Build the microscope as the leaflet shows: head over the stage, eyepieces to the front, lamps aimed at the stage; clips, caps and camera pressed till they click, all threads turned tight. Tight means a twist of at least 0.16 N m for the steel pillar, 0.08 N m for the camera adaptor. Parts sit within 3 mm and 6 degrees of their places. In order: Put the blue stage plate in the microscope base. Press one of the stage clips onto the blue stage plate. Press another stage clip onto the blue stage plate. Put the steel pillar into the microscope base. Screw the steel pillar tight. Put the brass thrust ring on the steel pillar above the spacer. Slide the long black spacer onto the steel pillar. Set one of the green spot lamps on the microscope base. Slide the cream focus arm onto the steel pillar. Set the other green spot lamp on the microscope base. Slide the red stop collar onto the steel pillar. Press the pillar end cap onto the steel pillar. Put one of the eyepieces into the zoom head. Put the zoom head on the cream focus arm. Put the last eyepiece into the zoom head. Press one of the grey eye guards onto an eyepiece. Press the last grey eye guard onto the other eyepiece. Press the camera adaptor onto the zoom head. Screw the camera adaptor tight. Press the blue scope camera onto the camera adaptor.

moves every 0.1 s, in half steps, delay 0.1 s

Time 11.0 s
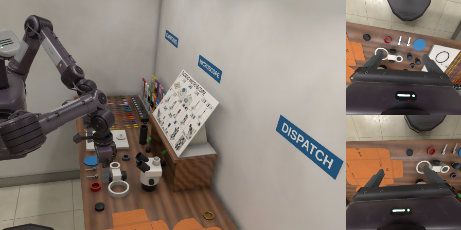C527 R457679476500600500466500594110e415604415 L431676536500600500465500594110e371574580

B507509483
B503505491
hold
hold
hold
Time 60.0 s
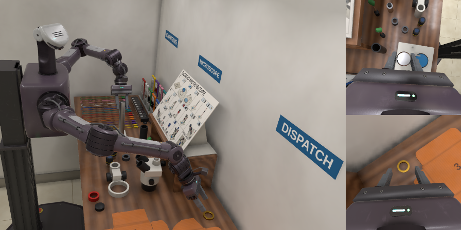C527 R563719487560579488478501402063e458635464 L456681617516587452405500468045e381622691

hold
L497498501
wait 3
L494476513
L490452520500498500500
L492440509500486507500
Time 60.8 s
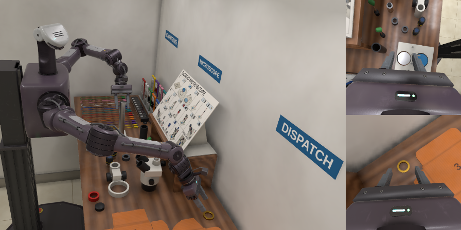C527 R563719487560579488478501402063e458635464 L456679618516587453405500468049e380622691

L498444496503470518500
L500464496504450531500
L499486497505430538500e533468481
L497496501506422539500e526456476
L495496504507418538500e521446471
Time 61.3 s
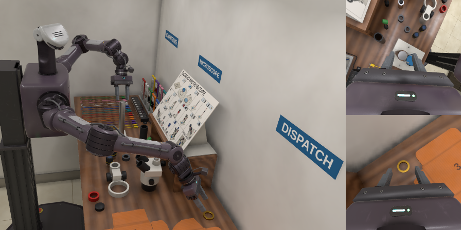C527 R563719487560579488478501402063e458635464 L456668618513591461426483435049e384615687

L495496504509416534500e518444467
L496496502511416531500e519444462
L498496503511416528500e516444458
L498496503511414524500e516450458
L496496502513414520500e518452457
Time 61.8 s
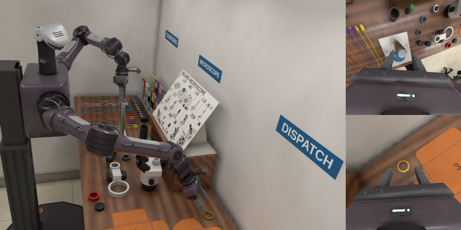C527 R563719487560579488478501402063e458635464 L456667619508597478503478402049e388600678

L495496504514414518500e521456454
L496494502514416516500e518460452
L496494502514422511500
L497492501512440507500e516474463
L499494497507458504500e509474466
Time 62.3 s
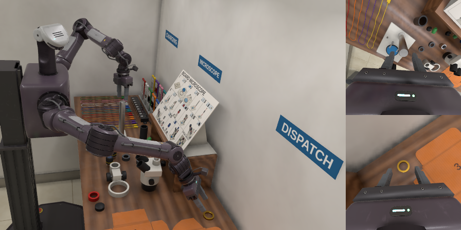C527 R563719487560579488478501402063e458635464 L455666619501600497579497438049e392587665

L498508499504478500500
L496526502
L496536502
L497538501
L497536501
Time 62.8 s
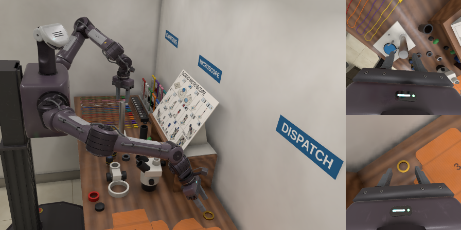C527 R563719487560579488478501402063e458635464 L455670619500600500587500450049e394587664

L497534501
L497532501
L497530501500500500467
L497518501
hold
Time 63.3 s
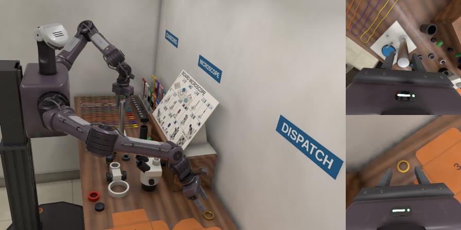C527 R563719487560579488478501402063e458635464 L456680619500600500587500450049e398591666

hold
hold
hold
hold
hold
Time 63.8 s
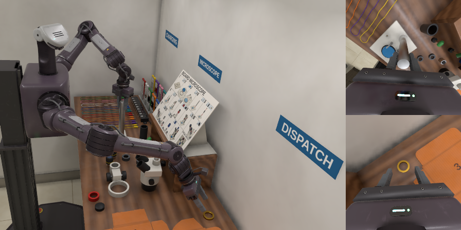C527 R563719487560579488478501402063e458635464 L456681619500600500586500450031e398591666

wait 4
L498498503
hold
hold
L498496503500542500500
L498498503500586500500
L498498503500600500500
L498498503500600500500e496484483
L498498503500600500500
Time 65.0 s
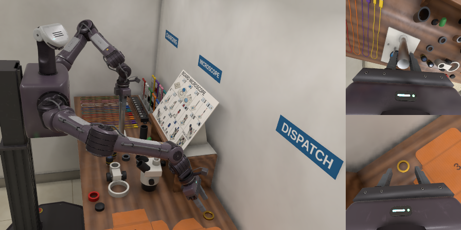C527 R563719487560579488478501402063e458635464 L456681619500600500542500409031e398590665

L498498503500600500500
L498498503500600500500e504496493
L498498503500600500500
L498498503500600500500
L498498503500600500500e506504499
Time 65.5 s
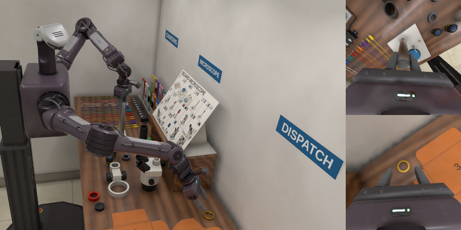C527 R563719487560579488478501402063e458635464 L456681619500600500451500413031e396587663

L498498503500600500500
L498498503501600498500e507500497
L498498503501600498500e507502500
L498498503501600498500
L498498503501600498500e504502498
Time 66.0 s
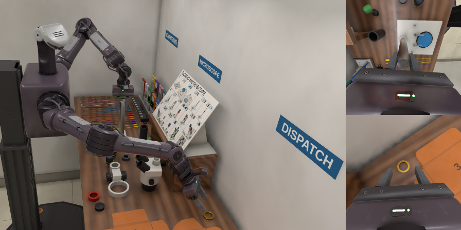C527 R563719487560579488478501402063e458635464 L456681619500600500400500491031e396587663

L498498503501600498500
L498498503501600498500
L498496503501592498510
L498496503501556498500
L498496503501520498500
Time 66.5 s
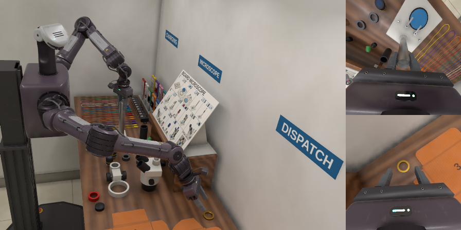C527 R563719487560579488478501402063e458635464 L456681619500600500430500572031e395586661

hold
hold
hold
L497500501500492500500
L498500499500456500500
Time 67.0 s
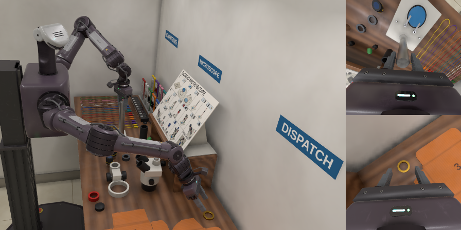C527 R563719487560579488478501402063e458635464 L456681620500600500431500573041e395585661

L497500501500416500500
L496500502498400499500
L497498501498398499500
L497498501500396500500e512514507
L497500501500396500500
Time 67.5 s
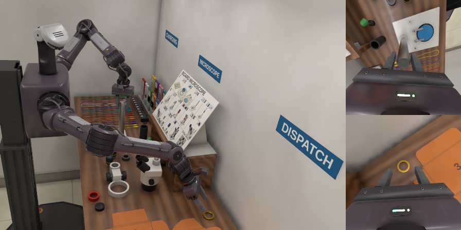C527 R563719487560579488478501402063e458635464 L456681619500600500400500501041e397589664

L497500501500396500500
L497500501500398500500
L497500501500398500500e510512506
L496498502500396500500
L496498502500396500500e507508504
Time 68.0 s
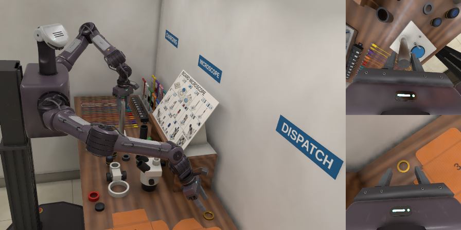C527 R563719487560579488478501402063e458635464 L456681619500600500445500416041e399593667

L497500501498398499500e502496497
L497500501500398500500
L496498500500396500500e506504499
L497500501500396500500e500496493
L497498501500398500500
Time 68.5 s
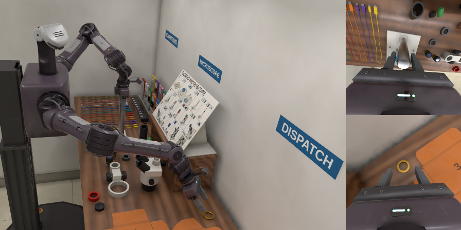C527 R563719487560579487478501402063e458635464 L456681619500600500541500409041e400594668

L497498501500398500500e507504500
L496500502500396500500e501494494
L496500502500396500500
L497498501500398500500e508508503
L499498502500396500500e503496495
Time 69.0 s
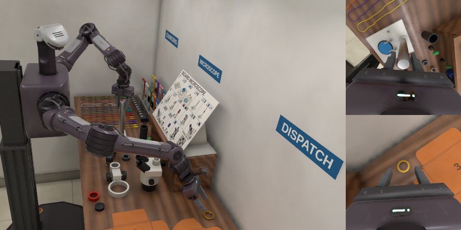C527 R563719487560579488478501402063e458635464 L455681619500600500599500484041e400594668

L497500501500396500500e501494494
L496500500500398500500
L497500501500398500500e504498498
L498500503500396500500e500494496
L497498501500404500500
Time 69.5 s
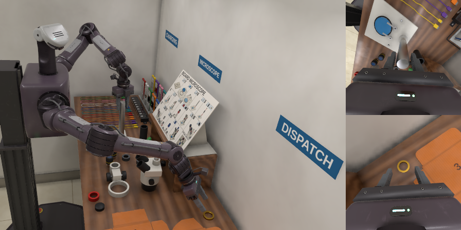C527 R563719487560579488478501402063e458635464 L456681619500600500567500574041e400594667

L497498501498440499500
hold
L496500502500498500500
L497500501500500500475
hold
L497498501
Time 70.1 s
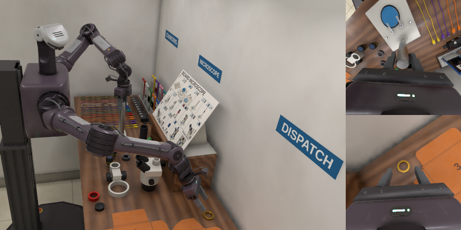C527 R563719487560579488478501402063e458635464 L456681619500600500536500593041e400595668

hold
hold
hold
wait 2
L498498503500544500500e499490490
L498498503501590498500
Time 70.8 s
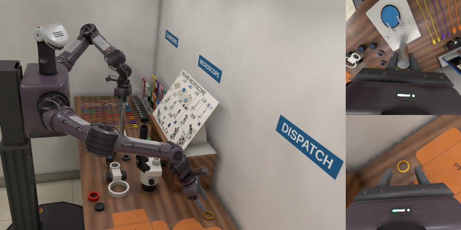C527 R563719487560579488478501402063e458635464 L456681619500600500540500592031e400595668

L498498503501604498500
L498498503501604498500e498482485
L498498503501604498500
L498498503501604498500
L498498503501604498500e494482482
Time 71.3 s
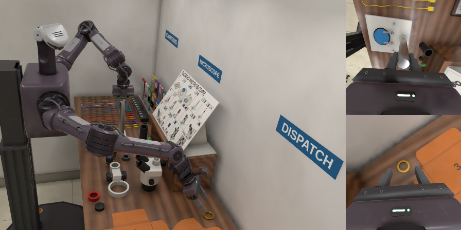C527 R563719487560579488478501402063e458635464 L456681619500600500600500508031e398591665

L498498503501604498500
L498498503501604498500
L498498503501606498500e501496494
L498498503501604498500
L498498503501604498500
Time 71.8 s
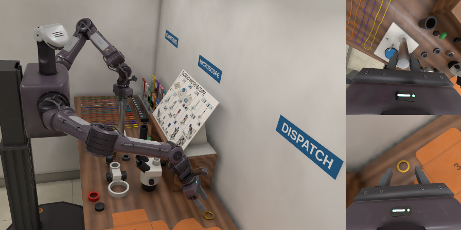C527 R563719487560579488478501402063e458635464 L455681619500600500568500426031e397588663

L498498503501604498500e504502500
L498498503499602497500
L498498503498602499500e504500498
L498498503498604499500
L498498503498604499500
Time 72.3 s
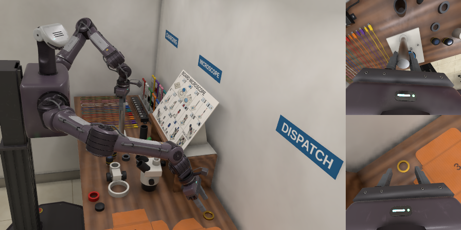C527 R563719487560579488478501402063e458635464 L455681619500600500475500403031e396587663

L498498503498604499500e506506501
L498498503498604499500
L499498502500602500500e506504501
L499498502500602500500
L498498503500604500500
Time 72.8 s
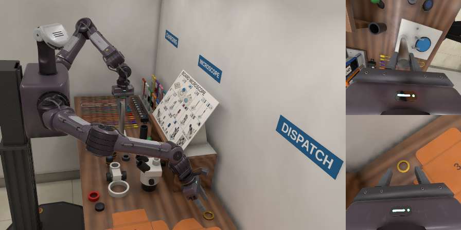C527 R563719487560579488478501402063e458635464 L456681619500600500405500468031e396587663

L498498503500604500500e505504503
L498498503500604500500
L498498503500604500500
L496498502500596500510
L498498503500558500500
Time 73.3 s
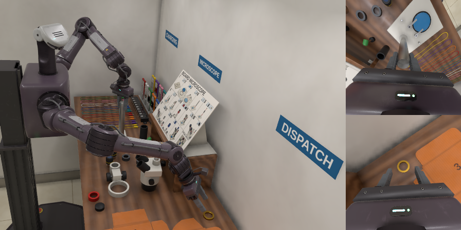C527 R563719487560579488478501402063e458635464 L456681619500600500421500562031e396586662

L498498503500520500500
hold
hold
hold
L497500498500492500500
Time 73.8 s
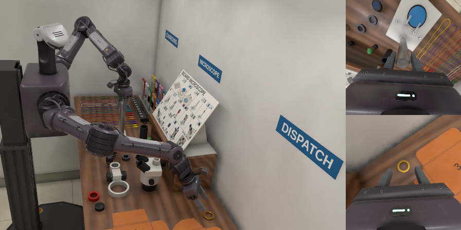C527 R563719487560579488478501402063e458635464 L456681620500600500433500574041e395585661

L496500500500456500500
L496498502500416500500
L498498503500400500500
L497500501498398499500
L497500501498396499500e509514508
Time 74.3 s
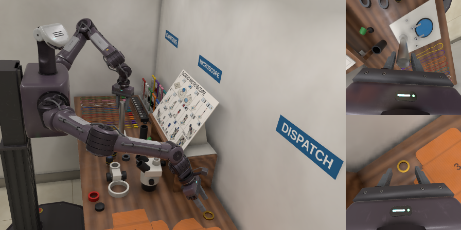C527 R563719487560579488478501402063e458635464 L456681619500600500402500520041e397588663

L497500501500396500500
L497498501500398500500
L497498501500398500500
L497498501500396500500
L497500501500396500500e510514506
